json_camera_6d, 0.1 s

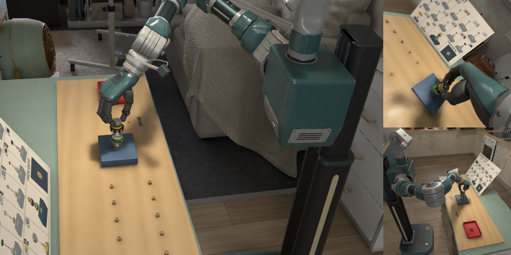R -200 -22 1332, -7 81 58, -81 29 -50, 17, tips 15 32 123, 23 63 124, 6 64 125, -10 40 61, -21 40 55. Base. Camera 894, 7 -81 -58
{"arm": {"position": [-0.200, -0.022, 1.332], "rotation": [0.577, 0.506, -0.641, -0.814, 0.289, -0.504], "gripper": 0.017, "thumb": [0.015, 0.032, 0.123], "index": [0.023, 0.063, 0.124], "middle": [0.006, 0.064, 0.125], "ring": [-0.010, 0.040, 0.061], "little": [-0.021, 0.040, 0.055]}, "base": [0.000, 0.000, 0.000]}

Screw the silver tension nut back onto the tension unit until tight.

{"arm": {"position": [-0.201, -0.022, 1.332], "rotation": [0.204, 0.585, -0.785, -0.977, 0.067, -0.204], "gripper": 0.002, "thumb": [0.016, 0.043, 0.120], "index": [0.022, 0.059, 0.123], "middle": [0.006, 0.059, 0.123], "ring": [-0.010, 0.040, 0.059], "little": [-0.021, 0.040, 0.053]}, "base": [0.000, 0.000, 0.000]}
